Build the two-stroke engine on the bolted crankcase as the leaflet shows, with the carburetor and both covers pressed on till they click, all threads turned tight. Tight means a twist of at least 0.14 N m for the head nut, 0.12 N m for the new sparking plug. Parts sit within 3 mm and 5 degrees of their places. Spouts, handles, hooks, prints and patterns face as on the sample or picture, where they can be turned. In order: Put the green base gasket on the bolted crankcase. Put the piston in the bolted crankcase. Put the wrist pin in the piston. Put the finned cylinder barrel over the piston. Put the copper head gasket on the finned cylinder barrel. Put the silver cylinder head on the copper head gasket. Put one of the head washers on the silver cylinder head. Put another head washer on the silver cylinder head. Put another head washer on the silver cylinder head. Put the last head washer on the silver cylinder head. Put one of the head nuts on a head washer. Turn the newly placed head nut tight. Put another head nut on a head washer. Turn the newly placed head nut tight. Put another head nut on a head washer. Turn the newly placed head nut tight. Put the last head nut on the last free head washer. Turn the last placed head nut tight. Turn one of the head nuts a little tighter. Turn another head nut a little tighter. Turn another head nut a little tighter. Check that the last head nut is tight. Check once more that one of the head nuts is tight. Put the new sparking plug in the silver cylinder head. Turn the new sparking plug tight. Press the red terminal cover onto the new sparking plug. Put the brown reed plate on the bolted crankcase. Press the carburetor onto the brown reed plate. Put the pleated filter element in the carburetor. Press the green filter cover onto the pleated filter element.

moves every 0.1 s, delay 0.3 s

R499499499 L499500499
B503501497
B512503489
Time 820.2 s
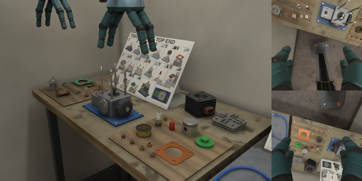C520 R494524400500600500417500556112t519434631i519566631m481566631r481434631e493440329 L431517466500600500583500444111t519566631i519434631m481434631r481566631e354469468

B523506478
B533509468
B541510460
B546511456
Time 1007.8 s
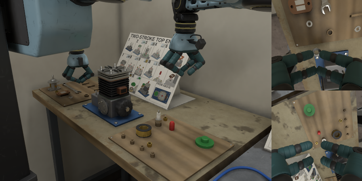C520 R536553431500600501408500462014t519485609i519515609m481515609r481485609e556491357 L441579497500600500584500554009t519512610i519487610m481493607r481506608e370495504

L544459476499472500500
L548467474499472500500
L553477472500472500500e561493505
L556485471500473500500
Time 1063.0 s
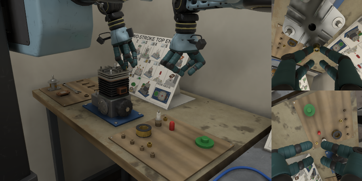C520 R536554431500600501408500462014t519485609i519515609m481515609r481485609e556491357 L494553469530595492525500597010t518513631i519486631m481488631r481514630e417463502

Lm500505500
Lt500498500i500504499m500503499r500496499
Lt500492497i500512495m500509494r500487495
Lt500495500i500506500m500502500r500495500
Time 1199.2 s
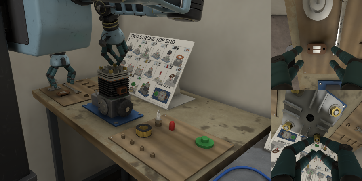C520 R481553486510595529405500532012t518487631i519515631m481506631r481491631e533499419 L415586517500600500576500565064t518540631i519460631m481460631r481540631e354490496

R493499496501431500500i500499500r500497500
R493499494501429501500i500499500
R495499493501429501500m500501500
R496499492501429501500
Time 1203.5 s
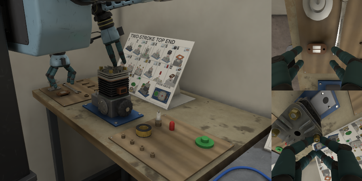C520 R484553483531595503490500600010t518487631i519513631m481505631r481493631e522486429 L415587517500600500576500565064t518540631i519460631m481460631r481540631e354490496

R499499494500539500500
R498499493500551500500
R497499492500561500500
R496499493500566500500
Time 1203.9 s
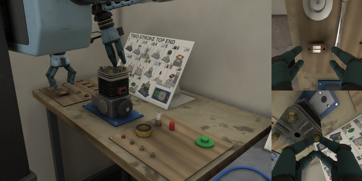C520 R484553482531595498504500600008t518488630i519512631m481504631r481494630e521487430 L415586517500600500576500565064t518540631i519460631m481460631r481540631e354490495

R495499494500569500500
R494499495500570499500
R493499496500570499500
R493499498500570500500
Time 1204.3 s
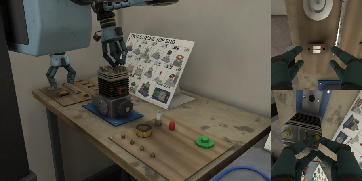C520 R483553480523595480565500576008t518488630i519512631m481504631r481494630e518490431 L415586517500600500576500565064t518540631i519460631m481460631r481540631e354490495

R493499500500570500500
R493499502500570500500
R494499503500570500500e522512485
R495499504500570500500e525512481
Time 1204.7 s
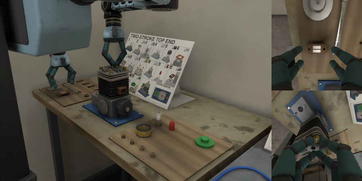C520 R480553478501595469600500503008t518488630i519511631m481504631r481494630e519494430 L415586517500600500576500565064t518540631i519460631m481460631r481540631e354490496

R497499506500570500500
R498499506500570500500
R500499507500570500500
R502499507501570500500
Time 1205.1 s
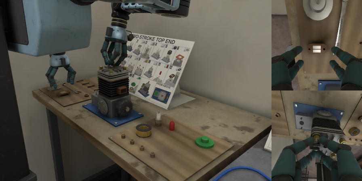C520 R477554480478595478570499428008t518488630i519511631m481504631r481494630e527498425 L415586517500600500576500565064t518540631i519460631m481460631r481540631e354490495

R503499507501570500500
R505499506501570500500
R506499505501570500500
R508499504501570500500
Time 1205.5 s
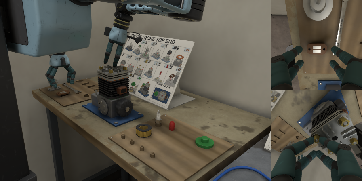C520 R476554483470595501494499400008t518488630i519512631m481504631r481494630e535499418 L415586517500600500576500565064t518540631i519460631m481460631r481540631e354490495

R508499503501570500500
R509499501501567500500
R508499499501563500500
R507499498501554500500
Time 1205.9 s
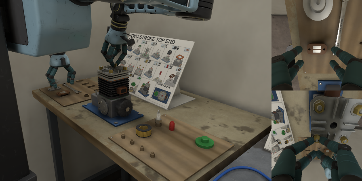C520 R477554486481595523422500437008t518489630i519512631m481504631r481494630e538499415 L415587517500600500576500565064t518540631i519460631m481460631r481540631e354490496

R506499498500543500500
R504499498500529499500i499479489
R503499498500516499500
hold
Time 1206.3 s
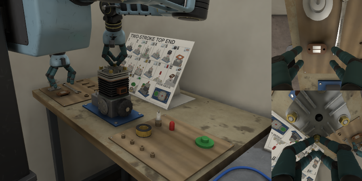C520 R480554486502595530400499507008t518489630i519512631m481504631r481494630e536499417 L415587517500600500576500565064t518540631i519460631m481460631r481540631e354490496

hold
R501499498
hold
Rt500508497i500484493m500485492r500514493
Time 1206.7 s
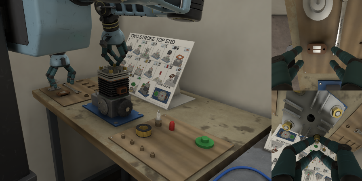C520 R481554486510595529406500533008t518489630i519512631m481504631r481494630e533500419 L415586517500600500576500565064t518540631i519460631m481460631r481540631e354490495

R501498498t500503499i500494498m500495498r500505498
R501498498500498500500t500499500i500501500m500501500r500499500
R500497499500490500500t500497500i500503500m500503500r500497500
R498497499500480500500t500495500i500504500m500505500r500495500
R496497499501465500500t500493500i500504499m500511500r500492500
R495498498501453501500t500497500r500492500
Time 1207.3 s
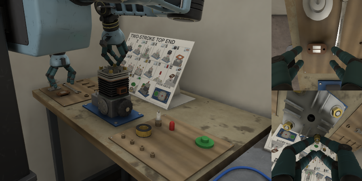C520 R481553486510595529405500532011t518488630i519515632m481506631r481492631e533500419 L415587517500600500576500565064t518540631i519460631m481460631r481540631e354490495

R494498497500442501500t500499501i500500499
R493499497500435500500i500499500
R493499496501431500500
R494499495501429500500
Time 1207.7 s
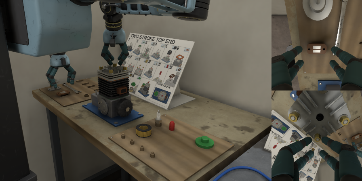C520 R480553486497595530400500491021t518482630i519519631m481515631r481485631e536499417 L415587517500600500576500565064t518540631i519460631m481460631r481540631e354490495

R495499493501429501500
R496499492500429501500
R498499491500429501500
R499499490501428501500
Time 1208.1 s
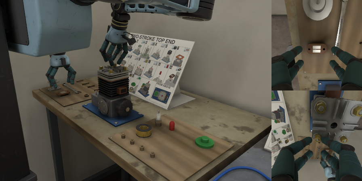C520 R477553485476595518438500421019t518482631i519518631m481517631r481483631e538499415 L415586517500600500576500565064t518540631i519460631m481460631r481540631e354490495

R500499490501428501500
R502499491501428500500
R504499492501429500500
R505500492501429500500
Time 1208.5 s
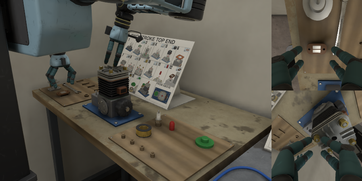C520 R476553482470595494517499402019t518482631i519517631m481517631r481483631e534499419 L415587517500600500576500565064t518540631i519460631m481460631r481540631e354490495

R506499493500429500500
R507499495500428500500
R508499497500428500500
R508499499500429500500
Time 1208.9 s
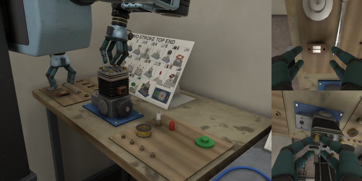C520 R478553479484595474585500448019t518482631i519517631m481517631r481483631e526497426 L415587517500600500576500565064t518540631i519460631m481460631r481540631e354490495

R508499500500429500500
R507499502500429500500
R507500503500429500500
R505500504501430500500
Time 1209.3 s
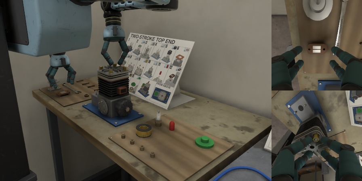C520 R481553479509595470596500529019t518482631i519517631m481517631r481483631e518493430 L415587517500600500576500565064t518540631i519460631m481460631r481540631e354490495

R503501505500433500500
R502501505500439500500
R501502504500451500500
R501502503500463500500
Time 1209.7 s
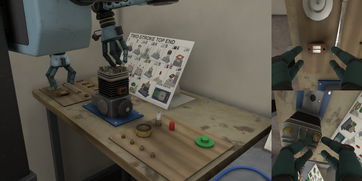C520 R484553481528595487542499591019t518482631i519517631m481517631r481483631e518490431 L415587517500600500576500565064t518540631i519460631m481460631r481540631e354490495

R500501501500478500500
R500500499500489500500
hold
hold
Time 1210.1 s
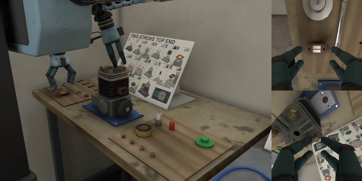C520 R484554483531595504487500599018t518483631i519517631m481517631r481483631e522487429 L415586517500600500576500565064t518540631i519460631m481460631r481540631e354490495

hold
Rt500505500i500496500m500495500r500504500
hold
Rt500505500i500495500m500495500r500504500
Rt500501500i500495500m500494500r500504500
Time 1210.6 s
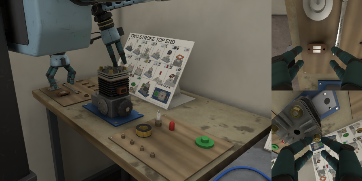C520 R484554483531595506481500598018t518483631i519517631m481517631r481483631e523486429 L415587517500600500576500565064t518540631i519460631m481460631r481540631e354490495

Ri500501500m500495500r500504500
Ri500501500m500494500r500504501
Rm500494500r500504501
Rr500505500
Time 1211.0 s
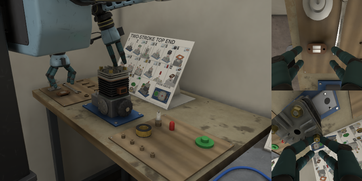C520 R484554483531595506481500598011t518487631i519514631m481511631r481488631e523486429 L415586517500600500576500565064t518540631i519460631m481460631r481540631e354490495

Rt500502499i500498499m500499499r500502499
Rt500507498i500490497m500492496r500509496
Rt500511495i500483492m500484491r500516491
Rt500514494i500479490m500480489r500520489
R500499499500502500500m500481489
R500499498500510500500
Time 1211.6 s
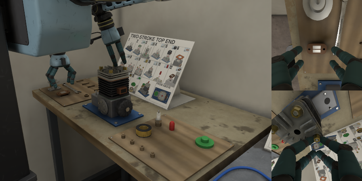C520 R484554483531595506481500598009t518488631i519513631m481505631r481493631e523486429 L415586517500600500576500565064t518540631i519460631m481460631r481540631e354490495

R500499496500521500500
R500499495500535500500
R499499493500548500500
R498499493500559500500
R496499492500567500500
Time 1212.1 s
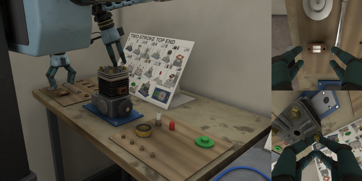C520 R484554483531595502492500600008t518489631i519512630m481504630r481493630e522487429 L415586517500600500576500565064t518540631i519460631m481460631r481540631e354490495

R495499493500571500500
R494499494500573500500
R493499496500574500500
R493499497500574499500
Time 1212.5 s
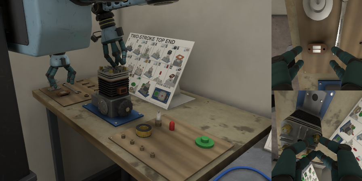C520 R483554480526595483553500585007t518488631i519512630m481504630r481493630e518490431 L415586517500600500576500565064t518540631i519460631m481460631r481540631e354490495

R493499499500574499500
R493499501500574500500e519513488
R494499503500574500500e523514484
R495499504500573500500
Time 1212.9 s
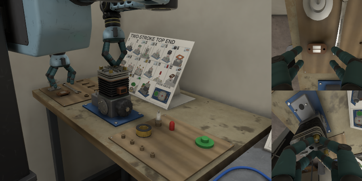C520 R480554478505595469599500515007t518488631i519512630m481504630r481493630e519494430 L415586517500600500576500565064t518540631i519460631m481460631r481540631e354490495

R497499505500569500500
R498499505500563500500
R500498505500552501500
R501498503501539501500
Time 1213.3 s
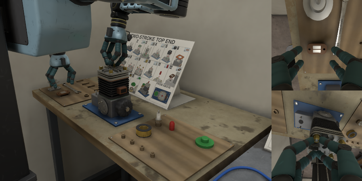C520 R477554479480595476575499434007t518488631i519512630m481504630r481493630e526498426 L415587517500600500576500565064t518540631i519460631m481460631r481540631e354490495

R501499502501524500500
hold
hold
R502499499500501500500
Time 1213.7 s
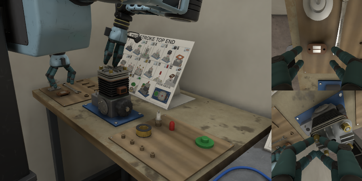C520 R476554482470595493521499402008t518488631i519512631m481504630r481493630e533500420 L415586517500600500576500565064t518540631i519460631m481460631r481540631e354490495

hold
hold
R502499499501501500500t501523488i499469481m500470478r500531479
R502499499501503500500t501533477i500456463m500459459r500542460
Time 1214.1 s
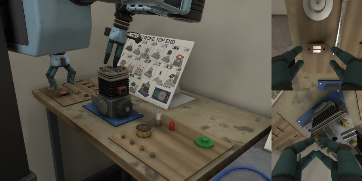C520 R475554482469595496510499401008t518488631i519512631m481504630r481493630e534500419 L415586517500600500576500565064t518540631i519460631m481460631r481540631e354490495

R502499499500505500500t501534474i500454458m500457455r500544456
R502499499500506500500t501534475
R502499499500509499500
R503498499501513499500t500533476
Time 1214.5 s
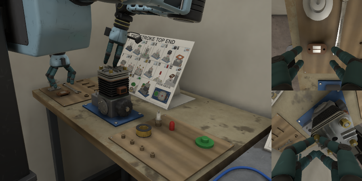C520 R475554482469595497509500400006t518489630i519512631m481503630r481494630e534500419 L415587517500600500576500565064t518540631i519460631m481460631r481540631e354490495

R503498500501519499500i500454457
R503499501501524500500
R503498501500530500500
R503498502500534500500
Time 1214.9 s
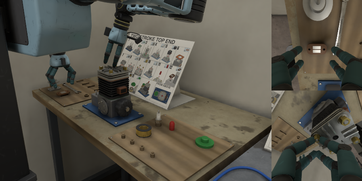C520 R475554483469595500498499400006t519490630i519512631m481503630r481494630e535500418 L415587517500600500576500565064t518540631i519460631m481460631r481540631e354490495

R504498502500536500500
R504498501501537499500
R504498501501537499500
R505498501500537500500
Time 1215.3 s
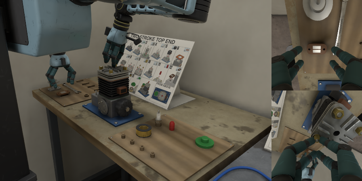C520 R476554484470595509467499406006t518490630i519512631m481503630r481494630e537500416 L415587517500600500576500565064t518540631i519460631m481460631r481540631e354490495

R505498500500535500500
R504498500500532500500
R504498500501526499500
R503498499501520499500
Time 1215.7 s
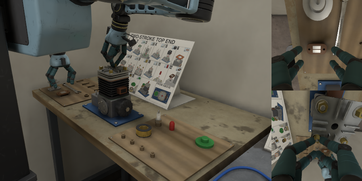C520 R477554485477595521430499429006t517490630i519512631m481503630r481494630e538500415 L415587517500600500576500565064t518540631i519460631m481460631r481540631e354490495

hold
R502498499500506500500
hold
Rt503532477i499454457
